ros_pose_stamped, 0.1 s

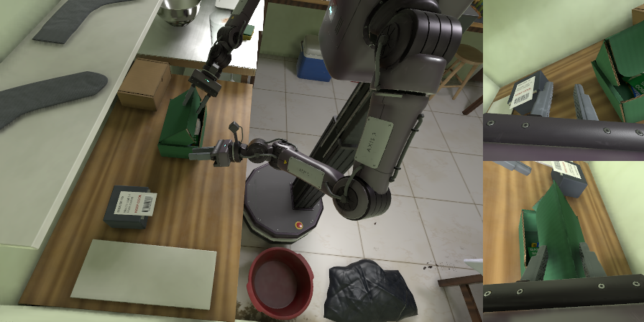R 519 -16 154, 45 70 -56, 86 -16 48, 46. L 488 187 147, 97 -3 -24, -15 -85 -50, 30. Base. Camera 395 626 824, -8 -53 -85, -100 -1 10
right_pose: {position: {x: 0.5190, y: -0.0156, z: 0.1537}, orientation: {x: -0.608, y: -0.641, z: -0.460, w: 0.088}}
right_gripper: {position: 0.0460}
left_pose: {position: {x: 0.4880, y: 0.1866, z: 0.1475}, orientation: {x: -0.757, y: 0.224, z: -0.595, w: 0.155}}
left_gripper: {position: 0.0301}
base: {forward: 0.0000, left: 0.0000, turn_left: 0.000}

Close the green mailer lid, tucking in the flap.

right_pose: {position: {x: 0.5091, y: -0.0164, z: 0.1311}, orientation: {x: -0.566, y: -0.651, z: -0.505, w: 0.034}}
right_gripper: {position: 0.0492}
left_pose: {position: {x: 0.4900, y: 0.2089, z: 0.1450}, orientation: {x: -0.744, y: 0.282, z: -0.574, w: 0.192}}
base: {forward: -0.0001, left: 0.0000, turn_left: 0.000}
